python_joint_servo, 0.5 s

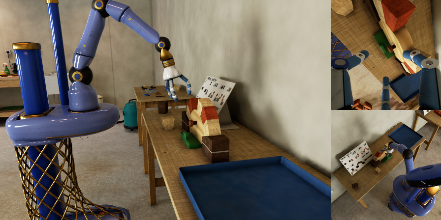R joints 9 17 -7 113 4 34 40, 522 -119 235, 28 -7 -96, 49 -85 20, 87, tips 0 -52 146, 44 26 147, -45 26 147. Torso joints 584. Base. Camera 253 -1242 453, 17 96 -24, 98 -18 -3
arm.servo_j([0.157, 0.301, -0.116, 1.965, 0.075, 0.592, 0.707])
arm.gripper.move(0.087)
arm.move_thumb(0.000, -0.052, 0.146)
arm.move_index(0.044, 0.026, 0.147)
arm.move_middle(-0.045, 0.026, 0.147)
torso.move(0.584)
base.move(0.000, 0.000, 0.000)

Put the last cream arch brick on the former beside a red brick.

arm.servo_j([-0.001, 0.259, -0.080, 2.196, -0.094, 0.345, 0.654])
arm.gripper.move(0.088)
arm.move_index(0.045, 0.026, 0.147)
